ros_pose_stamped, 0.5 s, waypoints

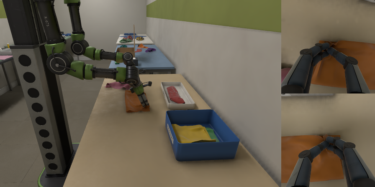R 516 -118 32, 38 3 -92, 7 -100 0, 0, tips 0 -6 145, 12 4 146, -12 2 145. L 500 114 31, 37 2 -93, 7 -100 0, 0, tips 0 6 144, 12 -5 146, -12 -3 146. Base. Camera 438 -1074 524, 5 91 -40, 100 -5 0
right_pose: {position: {x: 0.5156, y: -0.1183, z: 0.0317}, orientation: {x: -0.980, y: -0.035, z: -0.193, w: 0.008}}
right_gripper: {position: 0.0000}
right_thumb: {thumb_x: 0.0000, thumb_y: -0.0063, thumb_z: 0.1445}
right_index: {index_x: 0.0115, index_y: 0.0038, index_z: 0.1464}
right_middle: {middle_x: -0.0115, middle_y: 0.0023, middle_z: 0.1453}
left_pose: {position: {x: 0.4999, y: 0.1137, z: 0.0311}, orientation: {x: -0.981, y: -0.034, z: -0.189, w: 0.005}}
left_gripper: {position: 0.0000}
left_thumb: {thumb_x: 0.0000, thumb_y: 0.0064, thumb_z: 0.1444}
left_index: {index_x: 0.0115, index_y: -0.0052, index_z: 0.1463}
left_middle: {middle_x: -0.0115, middle_y: -0.0028, middle_z: 0.1455}
base: {forward: 0.0000, left: 0.0000, turn_left: 0.000}

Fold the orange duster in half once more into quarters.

right_pose: {position: {x: 0.5160, y: -0.1238, z: 0.0316}, orientation: {x: -0.980, y: -0.035, z: -0.194, w: 0.008}}
right_gripper: {position: 0.0289}
right_thumb: {thumb_x: 0.0000, thumb_y: -0.0257, thumb_z: 0.1457}
right_index: {index_x: 0.0115, index_y: 0.0247, index_z: 0.1467}
right_middle: {middle_x: -0.0115, middle_y: 0.0226, middle_z: 0.1467}
left_pose: {position: {x: 0.4993, y: 0.1192, z: 0.0308}, orientation: {x: -0.981, y: -0.034, z: -0.189, w: 0.005}}
left_gripper: {position: 0.0291}
left_thumb: {thumb_x: 0.0000, thumb_y: 0.0257, thumb_z: 0.1456}
left_index: {index_x: 0.0115, index_y: -0.0246, index_z: 0.1465}
left_middle: {middle_x: -0.0115, middle_y: -0.0218, middle_z: 0.1465}
